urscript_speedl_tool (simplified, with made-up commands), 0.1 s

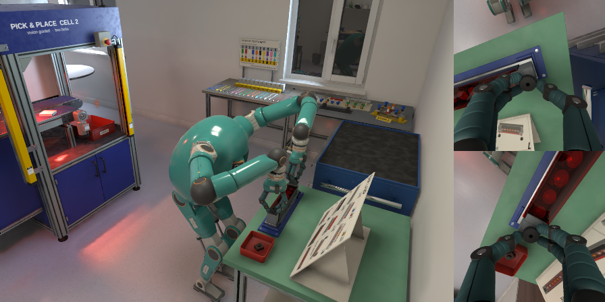R 196 772 989, 1 100 0, 100 -1 6, 22, tips 0 -20 145, 12 19 147, -12 19 146. L 331 771 1217, 0 100 0, 78 0 63, 21, tips 0 20 145, 12 -20 148, -12 -18 147. Base. Camera 874, 1 46 89, 100 -1 0

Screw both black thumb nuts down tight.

right: speedl(in_tool([0.005, -0.001, 0.000, 0.01, 0.02, 2.02]), a=5)
right: rq_move(216)
right: set_thumb([0.000, 0.010, -0.010])
right: set_index([0.000, -0.044, -0.009])
right: set_middle([0.000, 0.000, 0.000])
left: speedl(in_tool([-0.006, 0.000, 0.004, 0.02, 0.00, 2.01]), a=5)
left: rq_move(245)
left: set_thumb([0.000, -0.065, -0.024])
left: set_index([0.000, 0.056, -0.018])
left: set_middle([0.000, 0.056, -0.015])
set_base([0.000, 0.000, 0.00])
